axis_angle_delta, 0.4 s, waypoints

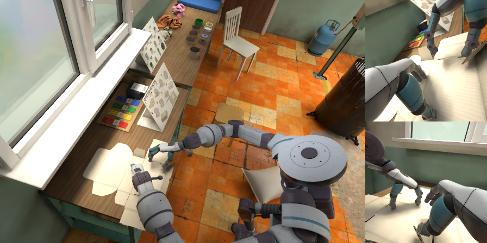R 806 -37 78, 27 47 -84, 95 2 31, 67, tips 21 15 153, 30 102 155, 6 103 154. L 877 76 22, 0 -1 -100, -65 76 0, 92, tips 21 -1 154, 30 -114 155, 5 -114 154. Base. Camera 629 639 1328, 8 -64 -77, -95 -27 13

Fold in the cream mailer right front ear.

right position: -0.6 -4.0 4.0; rotation: -0.53 -0.81 -0.24 1.6; gripper: 6.7; thumb: 0.1 -0.1 0.0; index: 0.0 0.0 0.0; middle: 0.0 0.0 0.0
left position: -0.2 0.1 -1.3; rotation: 0.35 0.93 -0.06 0.9; gripper: 9.1; thumb: 0.0 -0.2 0.0; index: 0.0 0.0 0.0; middle: 0.0 0.0 0.1
base: 0.0 0.0 0.0
